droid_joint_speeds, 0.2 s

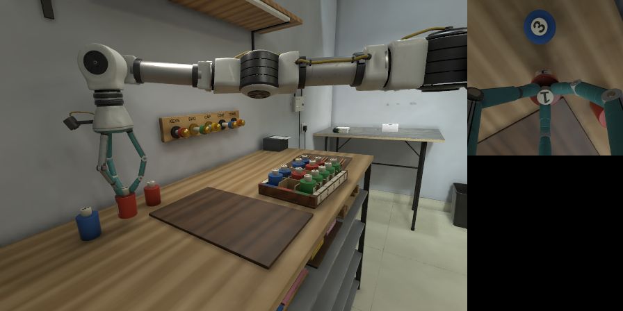R joints 95 48 -72 26 -106 96 -75, 675 -581 102, 0 0 -100, -62 -79 0, 16, tips 0 -14 199, 12 7 199, -14 8 199. Torso joints 275. Base. Camera 691 25 303, -47 -85 -23, -87 49 -5

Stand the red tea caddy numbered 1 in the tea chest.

[0.02, 0.07, 0.00, 0.13, 0.01, 0.05, 0.06, 0.99, 0.000, 0.000, 0.000, 0.000, 0.000, 0.000, 0.000, 0.000, 0.000, 0.000, 0.000, 0.000, 0.00]
